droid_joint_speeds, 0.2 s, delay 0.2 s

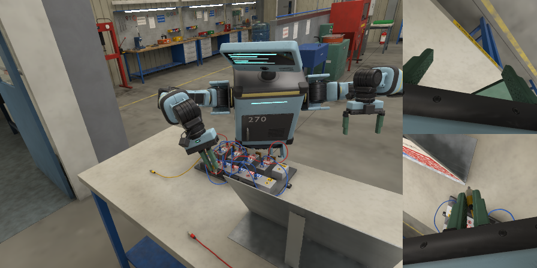R joints 137 43 -102 75 -62 76 35, 620 -249 219, 19 37 -91, -4 -92 -38, 11. L joints 138 77 -85 132 -77 100 -124, 372 336 207, 19 1 -98, 0 100 1, 110. Torso joints 420. Base. Camera 1287 -168 686, -88 -14 -45, -11 99 -10

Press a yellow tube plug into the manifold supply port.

[0.05, -0.28, -0.02, 0.10, 0.21, 0.14, 0.88, 1.00, 0.00, 0.00, 0.00, 0.00, 0.00, 0.00, 0.00, 0.00, 0.000, 0.000, 0.000, 0.00]
